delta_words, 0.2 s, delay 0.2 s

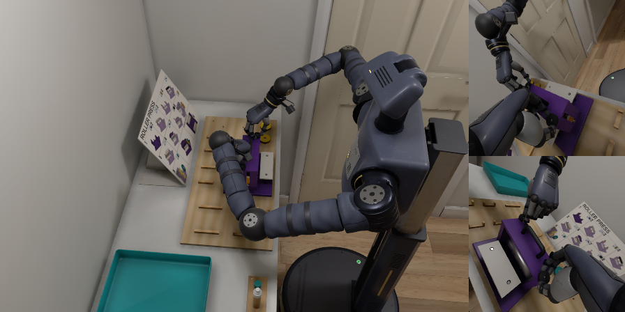R 85 1182 1214, 0 100 0, -93 0 -36, 19, tips 16 29 124, 24 62 125, 6 63 125, -10 40 59, -21 40 54. L 21 1179 1052, -1 100 0, -59 0 -81, 10, tips 15 -29 124, 15 -64 126, 7 -44 66, -10 -40 58, -21 -40 53. Base. Camera 2147, 0 73 68, 100 0 0

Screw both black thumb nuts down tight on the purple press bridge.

R right 0 cw 32 close 13t500501500i500500500m500500500r500501499l500500499 L near 2 cw 34 close 10t500499499i500501500m500500499r500500500l500500500 B500500500
